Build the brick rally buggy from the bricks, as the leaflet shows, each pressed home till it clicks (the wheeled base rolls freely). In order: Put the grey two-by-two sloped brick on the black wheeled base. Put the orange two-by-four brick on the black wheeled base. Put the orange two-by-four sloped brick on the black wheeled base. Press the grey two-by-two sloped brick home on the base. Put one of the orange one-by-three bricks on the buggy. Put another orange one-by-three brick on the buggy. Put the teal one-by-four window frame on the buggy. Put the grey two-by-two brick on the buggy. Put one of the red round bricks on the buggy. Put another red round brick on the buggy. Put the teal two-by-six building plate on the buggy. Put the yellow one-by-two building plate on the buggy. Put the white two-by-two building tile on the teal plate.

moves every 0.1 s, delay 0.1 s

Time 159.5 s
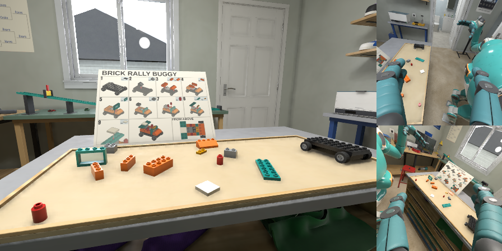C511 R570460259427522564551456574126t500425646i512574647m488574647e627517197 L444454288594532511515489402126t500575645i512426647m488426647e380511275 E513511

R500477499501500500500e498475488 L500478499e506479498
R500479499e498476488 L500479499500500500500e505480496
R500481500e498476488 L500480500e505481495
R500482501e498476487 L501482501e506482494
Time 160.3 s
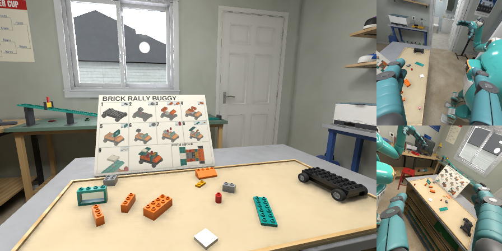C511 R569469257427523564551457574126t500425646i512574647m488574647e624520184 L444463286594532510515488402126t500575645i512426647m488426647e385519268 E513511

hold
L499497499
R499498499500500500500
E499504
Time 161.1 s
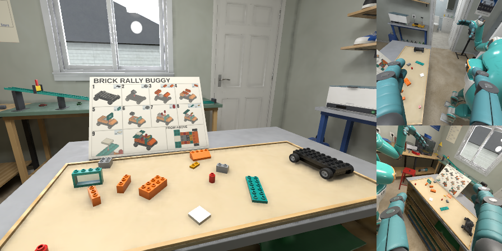C521 R567465261423523559547458578126t500425646i512574647m488574647e626515190 L441460284593533516521487403126t500575645i512426647m488426647e383514261 E510521

E477574
hold
hold
hold
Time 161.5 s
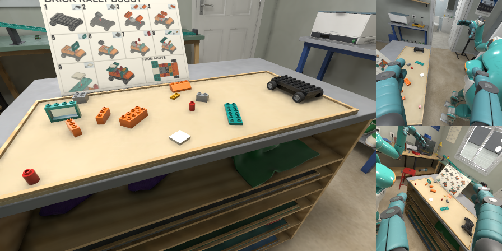C535 R564459267419523553541458581126t500425646i512574647m488574647e629509201 L436454280592533523528488405126t500575645i512426647m488426647e381509253 E505535

hold
hold
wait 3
B501498501
B502495502
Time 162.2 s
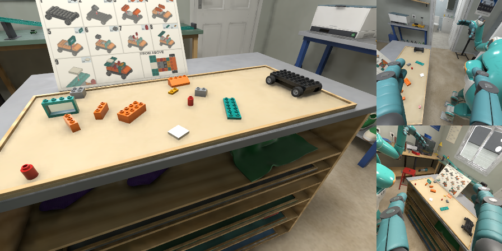C536 R564459268418523553540457581126t500425646i512574647m488574647e629508202 L436454280591533523529488405126t500575645i512426647m488426647e381508253 E505535

B504491503
B505488504
B506485505
R501500500 B507482506
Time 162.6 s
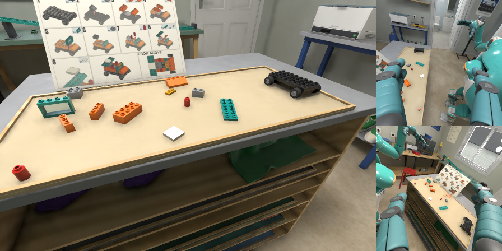C536 R564459268418523553540458581126t500425646i512574647m488574647e628508201 L436454280591533523529488405126t500575645i512426647m488426647e380508253 E505535

B508480507
B510477508
B511474509
B512472509
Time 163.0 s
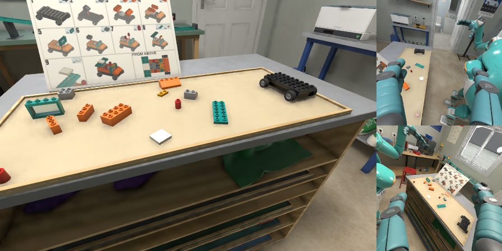C536 R564459268418523553540457581126t500425646i512574647m488574647e627508201 L436454280592533523529488405126t500575645i512426647m488426647e379508253 E505535

B513470510
B513468511
B514466512
B515465512
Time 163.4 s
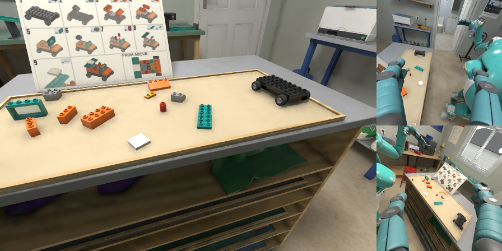C536 R564459268418523553540458581126t500425646i512574647m488574647e627508201 L436454280592533523529488405126t500575645i512426647m488426647e379508253 E505535

B515464512
B516463513
B516462513
B517461514
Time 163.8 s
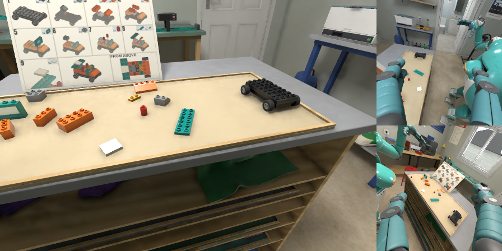C536 R564459268418523553540457581126t500425646i512574647m488574647e627508200 L436454280592533523529488405126t500575645i512426647m488426647e379508253 E505535

B517461514
B517461514
B516461513
B516461513
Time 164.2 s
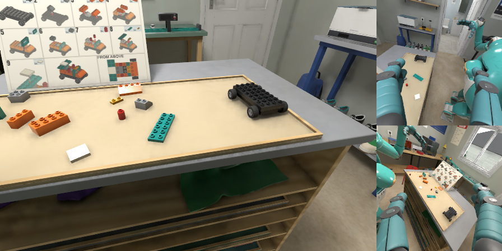C536 R564459268418523553540458581126t500425646i512574647m488574647e626508200 L436454280591533523529488405126t500575645i512426647m488426647e379508253 E505535

B516462513
B515463513
B515465512
B515466511
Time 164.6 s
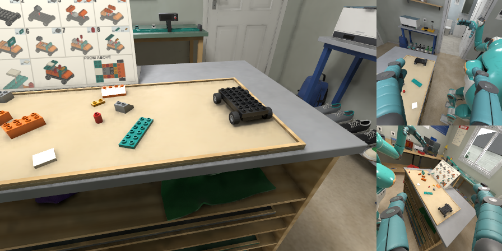C536 R564459268418523553540458581126t500425646i512574647m488574647e629508202 L436454280591533523529488405126t500575645i512426647m488426647e380508253 E505535

B514467511
B513469511
B512472510
B511474509
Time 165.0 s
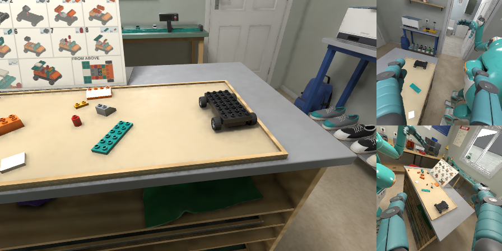C536 R564459268418523553540458581126t500425646i512574647m488574647e627508201 L436453280591533523529488405126t500575645i512426647m488426647e379508253 E505535

B509476508
B508479507
B508482506
R499500500 B507485505
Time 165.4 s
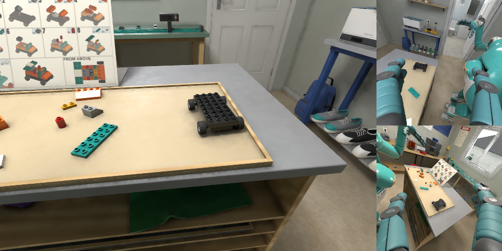C536 R564459268418523553540458581126t500425646i512574647m488574647e627508201 L436453280591533523529488405126t500575645i512426647m488426647e379508253 E505535

B505488505
B504491504
B503493502
hold
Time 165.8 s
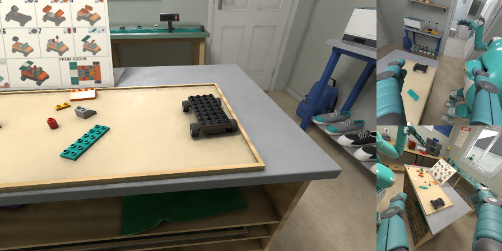C536 R564459268418523553540458581126t500425646i512574647m488574647e628508202 L436453280591533523529488405126t500575645i512426647m488426647e380508253 E505535

hold
hold
hold
hold
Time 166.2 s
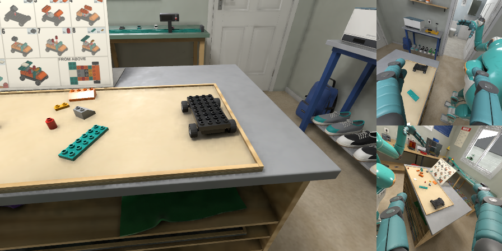C536 R564459268418523553540457581126t500425646i512574647m488574647e629509202 L436454280591533523529488405126t500575645i512426647m488426647e381508253 E505535

L501501501t500499500i500501500m500501500
L500506505497499500500t500491500i500509500m500509500e495501491
L499514511493498501500t500488500i500512500m500512500e489501482
L498524521484495502500t500489500i500511500m500511500e490501482
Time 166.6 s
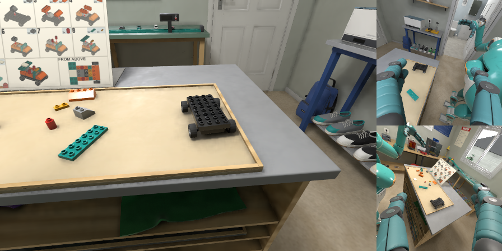C536 R564459268418523553540457581126t500425646i512574647m488574647e629508202 L436455281591534523530485406121t500570646i512432647m488432647e380509251 E505535

L499533529476491502500t500492500i500511500m500511500
L500534530471488503500t500493500i500511500m500511500
L500531526469485504500t500494500i500511500m500511500
L499527523469482505500t500494500i500511500m500511500
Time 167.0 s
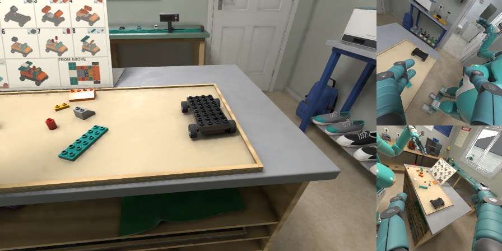C536 R564460268418523553540458581126t500425646i512574647m488574647e629509201 L436469293587546520543453423096t500558646i512446647m488446647e376508245 E505535

L499525522471479504500t500494500i500511500m500511500
L499524521474475503500t500493500i500511500m500511500
L500523519477473503500t500492500i500511500m500511500
L500522518480470502500t500491500i500512500m500512500
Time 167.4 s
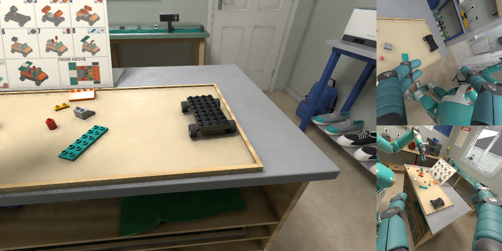C536 R564459268418523553540458581126t500425646i512574647m488574647e629509202 L435481303576560525565432467076t500551646i512458647m488458647e371502242 E505535

L500523519482467500500t500491500i500505500m500505500
L500523518485466498500t500491500i500505500m500505500
L500522518488466496500t500491500i500503500m500503500
L500522519489466494500t500498499i500504499m500504499e500505497
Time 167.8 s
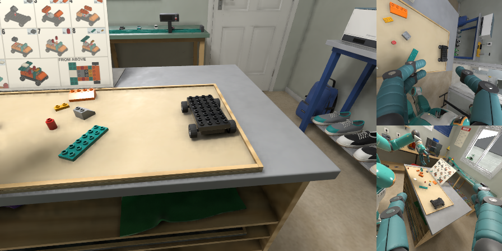C536 R564459268418523553540457581126t500425646i512574647m488574647e629509202 L435491311560568542568429518057t500540646i512466647m488466647e368499238 E505535

L500522520489465492500t500489498i500511498m500511498e504508502
L499522523491465491500t500497500i500501500m500501500
L498521526493466490500t500489498i500506499m500506499
L499525526493466487500t500499501i500496501m500496501
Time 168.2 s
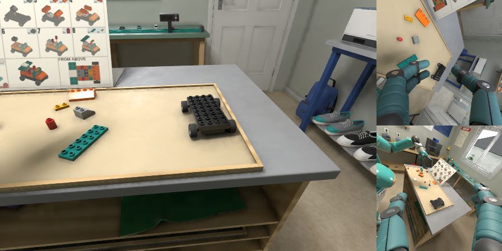C536 R564459268418523553540457581126t500425646i512574647m488574647e629508202 L434501321542570558539428558043t500533645i512473646m488473646e369501239 E505535

L500523525495466486500
L501523519493466486500t500503501
L503523512490467486500
L503523509487468487500
